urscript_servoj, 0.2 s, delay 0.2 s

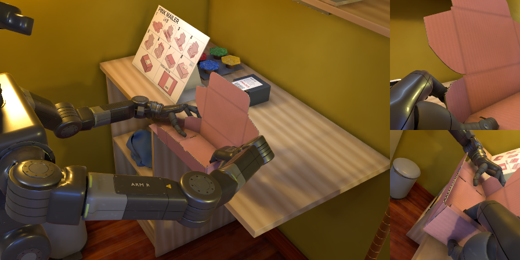R joints 73 22 -82 47 122 -67 -81, 569 -94 920, 1 14 -99, -4 99 14, 3, tips 17 48 119, 21 66 123, 3 66 125, -12 67 121, -28 85 110. L joints 38 19 -13 46 116 -50 -70, 643 176 915, 33 -75 -57, -71 20 -68, 35, tips 57 -13 119, 19 -53 125, 5 -73 126, -12 -106 122, -28 -104 102. Torso joints 358. Base. Camera -65 -849 1797, 47 67 -58, 83 -55 4
servoj([1.2819, 0.3872, -1.4262, 0.8140, 2.1335, -1.1733, -1.4128]) # right
rq_move(247) # right
set_thumb([0.017, 0.048, 0.119]) # right
set_index([0.021, 0.066, 0.123]) # right
set_middle([0.003, 0.066, 0.125]) # right
set_ring([-0.012, 0.067, 0.121]) # right
set_little([-0.028, 0.085, 0.110]) # right
servoj([0.6708, 0.3281, -0.2320, 0.7970, 2.0217, -0.8765, -1.2192]) # left
rq_move(162) # left
set_thumb([0.057, -0.013, 0.119]) # left
set_index([0.019, -0.053, 0.125]) # left
set_middle([0.005, -0.073, 0.126]) # left
set_ring([-0.012, -0.106, 0.122]) # left
set_little([-0.028, -0.104, 0.102]) # left
set_torso([0.358])
set_base([0.000, 0.000, 0.0000])

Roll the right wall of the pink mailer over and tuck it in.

servoj([1.2703, 0.3670, -1.4351, 0.7816, 2.1259, -1.1726, -1.4203]) # right
rq_move(255) # right
set_thumb([0.020, 0.071, 0.106]) # right
set_index([0.020, 0.054, 0.120]) # right
set_middle([0.004, 0.053, 0.121]) # right
set_ring([-0.012, 0.064, 0.120]) # right
set_little([-0.028, 0.084, 0.109]) # right
servoj([0.6704, 0.3124, -0.2184, 0.7575, 2.0243, -0.8895, -1.2934]) # left
rq_move(139) # left
set_thumb([0.015, -0.016, 0.124]) # left
set_index([0.021, -0.074, 0.125]) # left
set_middle([0.004, -0.075, 0.125]) # left
set_ring([-0.012, -0.093, 0.122]) # left
set_little([-0.028, -0.095, 0.107]) # left
set_base([0.000, 0.000, 0.0005])
